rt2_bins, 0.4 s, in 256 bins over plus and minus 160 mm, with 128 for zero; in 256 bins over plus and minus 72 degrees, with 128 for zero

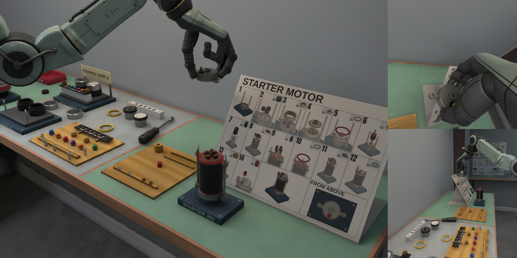R 686 292 281, 0 1 -100, 95 31 0, 48, tips 20 22 149, 31 89 150, 8 89 150, -14 51 68. Base. Camera 764 -689 580, -10 90 -42, 99 11 -1

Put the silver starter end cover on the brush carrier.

0 139 63 119 127 128 139 180 128 128 128 128 128 128 128 128 128 128 128 128 128 128 128
